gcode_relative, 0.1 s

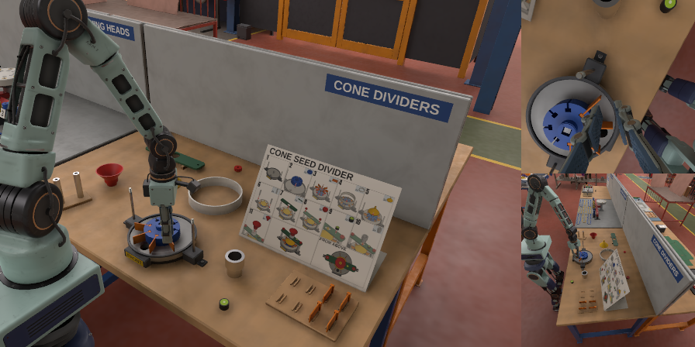R 360 -31 962, 0 0 -100, -78 -62 0, 23. Base. Camera -275 -724 1714, 72 46 -52, 56 -83 5

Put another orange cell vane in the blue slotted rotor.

G91 G1 X-3.0 Y-24.1 Z-0.5 A-0.1 B0.4 C2.7 S23.0
